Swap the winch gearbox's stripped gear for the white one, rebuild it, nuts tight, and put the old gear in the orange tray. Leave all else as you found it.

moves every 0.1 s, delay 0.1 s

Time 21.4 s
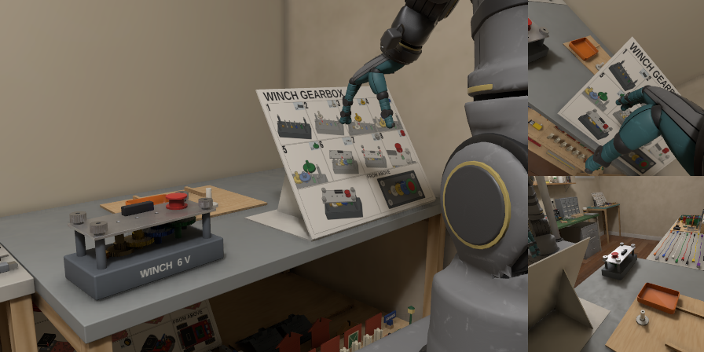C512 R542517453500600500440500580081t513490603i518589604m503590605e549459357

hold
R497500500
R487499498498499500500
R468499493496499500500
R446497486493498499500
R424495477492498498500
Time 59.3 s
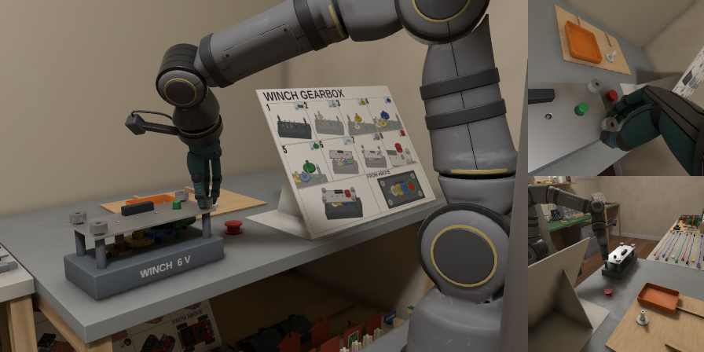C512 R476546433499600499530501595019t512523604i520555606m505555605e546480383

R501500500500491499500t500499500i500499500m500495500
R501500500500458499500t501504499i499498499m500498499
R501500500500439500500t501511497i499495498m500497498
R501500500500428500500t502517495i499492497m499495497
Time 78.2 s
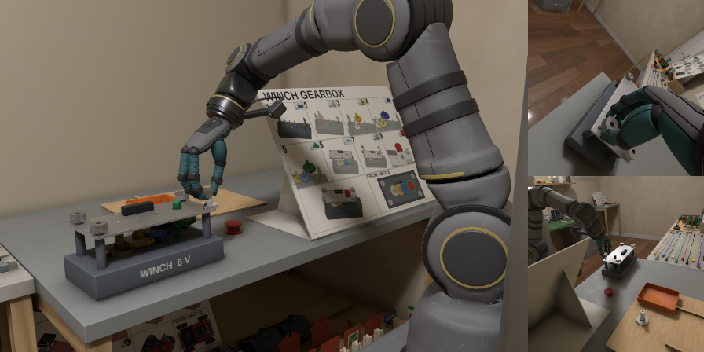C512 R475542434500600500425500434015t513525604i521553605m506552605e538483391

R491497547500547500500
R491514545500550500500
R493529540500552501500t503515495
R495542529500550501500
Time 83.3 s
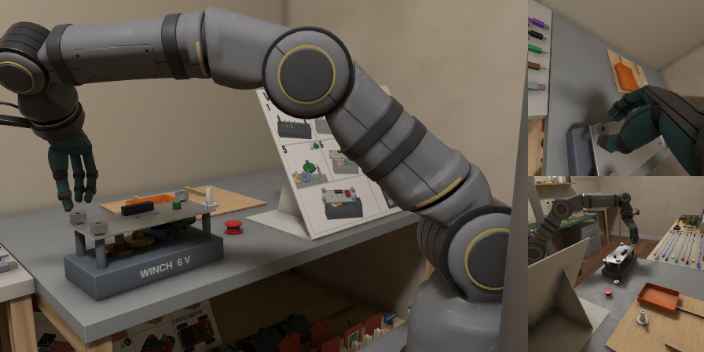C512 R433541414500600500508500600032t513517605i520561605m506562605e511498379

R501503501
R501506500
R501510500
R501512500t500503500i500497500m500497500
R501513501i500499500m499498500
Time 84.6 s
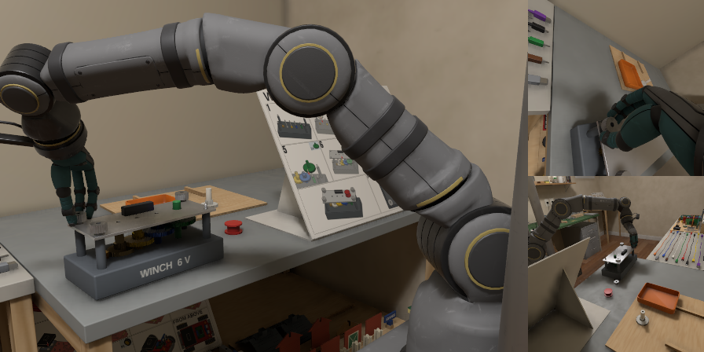C512 R433546414500600500508500600021t513521605i520554605m505554606e512497378

Ri500494500m500494500
Rt500502500i500499500m500499500
Rt500506499i500498499m500498499
Rt501511497i499496498m500496497
Rt501514496i499493497m500493496
hold
Ri499493498
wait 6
R501499500500488500500t501514496i498492498m499493498
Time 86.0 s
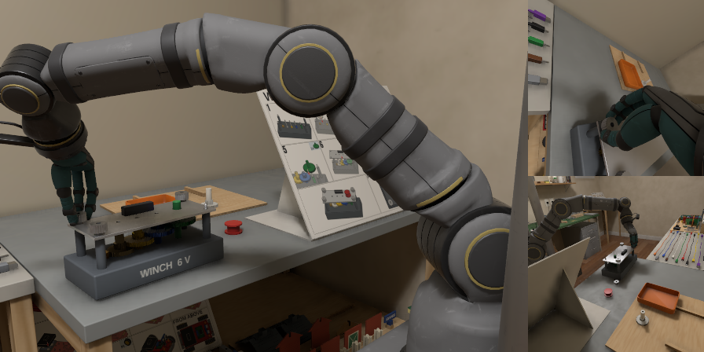C512 R433547414500600500508500600015t513524604i520552605m506552605e512497378

R501499500500474500500t501515495m499492497
R501499500500455500500
R501499500499440500500i499491497
R501499500499431500500
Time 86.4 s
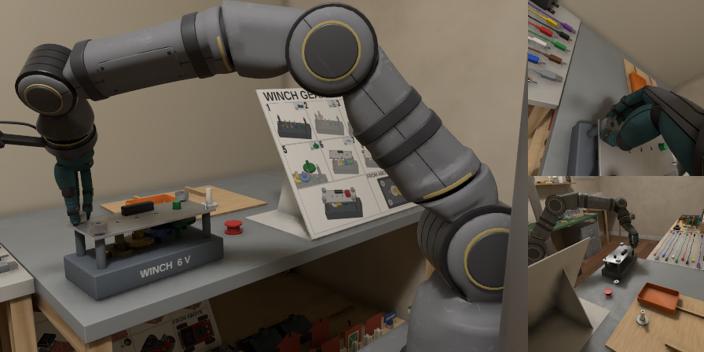C512 R433547414500600500469500595015t513525604i520553606m505552605e521490380

R501499500499427500500
R501499500500428501500
R501499500500430501500
R501499500500431501500
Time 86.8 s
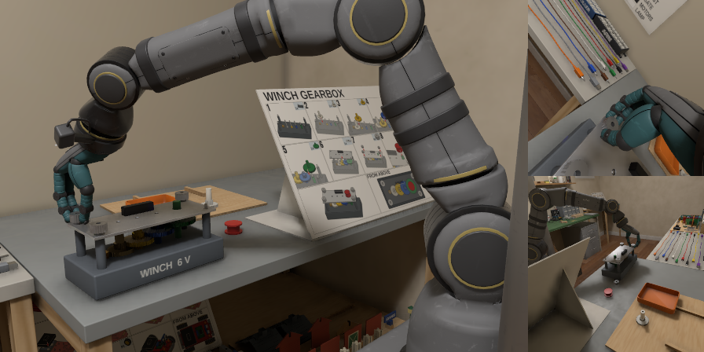C512 R433547414502600499411502545014t513526604i521553606m504552605e532484386

R501499501500430501500
R501499500499428502500
R500499500498426502500
R501498501498431502500
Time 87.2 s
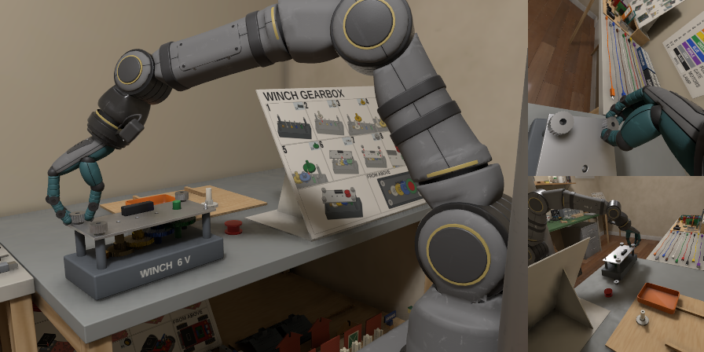C512 R433547414502600502405502469015t513525604i521552605m504552605e530489400

R501498501498442501500t501513496
R501499501498474501500t501507499i499496499m500497499
R501499500499514500500t500501500i500501500m500501500
R502499500499548500500t500500499i500502500m500502500
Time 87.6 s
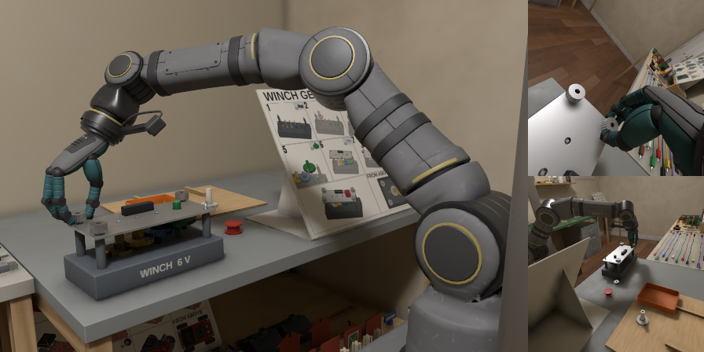C512 R433546414500600500427500432016t513524604i520552605m504552605e524497408

R502499500500567500500t500500499i500502500m500502500
R502499501500572500500t501499500i500503500m500502500
R502499502500572501500t500497500i500504500m500503500
R501498502500570501500t500497500m500503500
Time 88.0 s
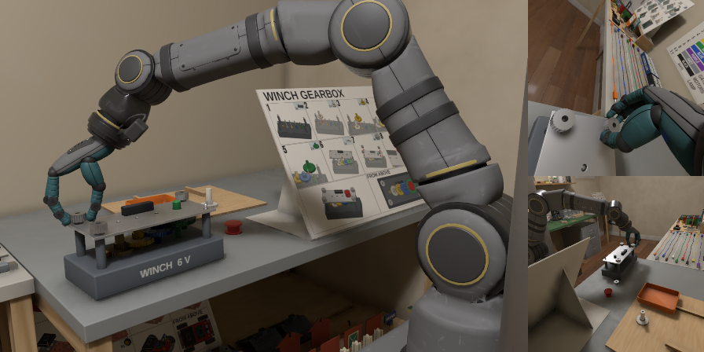C512 R433547414502600500400502493020t513523604i521555605m504556605e531487397

R500498501500569502500t500499500
R499497501501569502500
R499497502502572502500i500501500m500501500
R499497502503575501500t500502501i499496500m501496500
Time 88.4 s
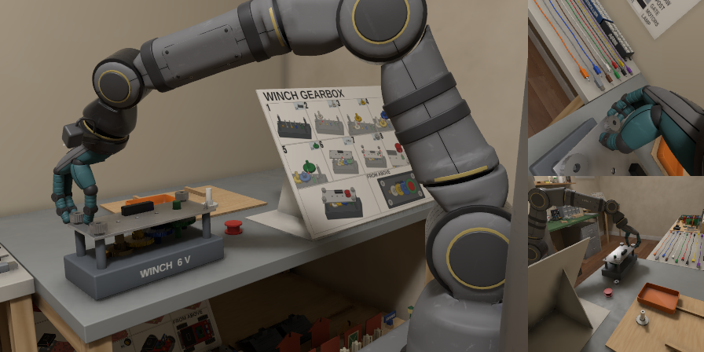C512 R433547414502600497429503570025t512521604i521558605m504558605e529485383

R499497502503577501500t500503501i499495500m501495500
R500497501503569500500t500504501i500495500m501495500
R501498500503539500500t500505500i500499500m500494500
R501499500502503500500t500501500i500501500m500496500
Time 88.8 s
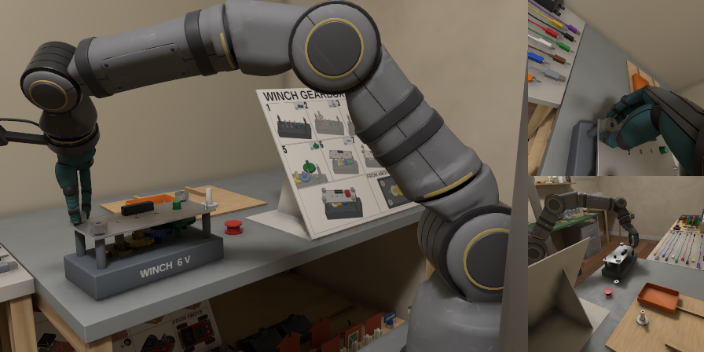C512 R433546414500600499494501600018t512523605i520554606m506554606e515494379

R501499501501467500500t501507498i499496499m500496498
R501500501500443500500t502512496i499493498m500495496
R501500500500430500500t501508498i500495499m500497498
R501499500500426501500t500509498m500496499
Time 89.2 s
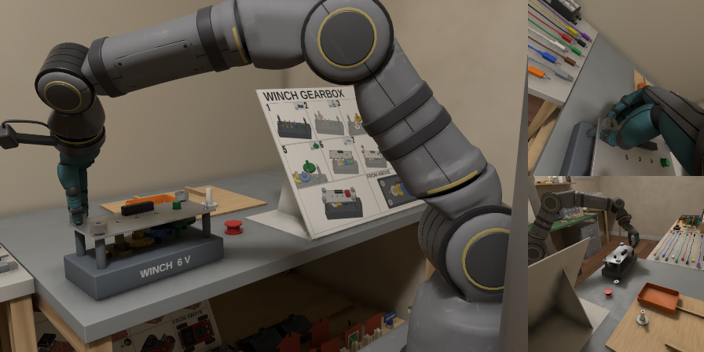C512 R433547414501600499449501586016t513525604i520553605m506553605e525487381

R501499500500428501500t500510497i499495498m499495498
R501499500500431501500t500512496i498493498m499493497
R501499501500432501500t501513496i498491498m500492497
R500499501499430502500t501514495i499490497m500491496
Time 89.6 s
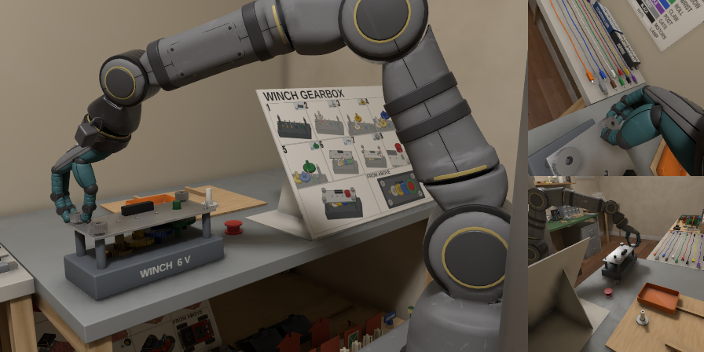C512 R433547414502600500403502526015t513526604i520554606m505554605e533485389

R500499501499427502500t501513496i499490497
R500498500498425502500
R500498500498432502500
R501498500498444501500t501513496i498492498m500493498
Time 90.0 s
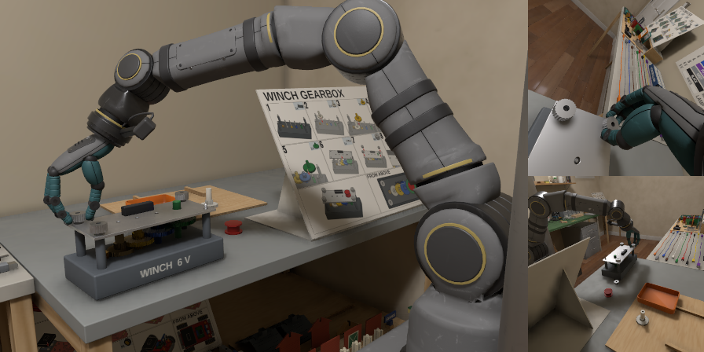C512 R433546414501600501414502449015t513525604i520553605m505553605e527492404

R501499500498479501500t500506498i499497499m500497499
R501499500499518500500t500501500i500501500m500501500
R501499500499551500500t500500499i501502500m500502500
R501499500500568500500t501499500i500502500m500502500
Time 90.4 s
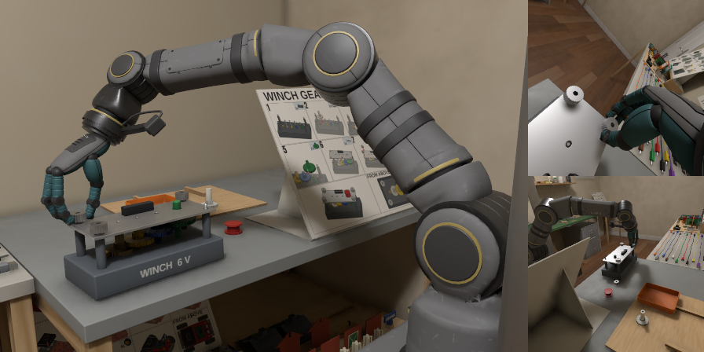C512 R433546414501600500415501448018t512523604i520554605m505554605e527493404

R502499501500572500500t501499500i500503500m500502500
R502499501500571501500t501497500i500504500m500504500
R501498502500569502500
R500497501501569502500t500498500m500503499
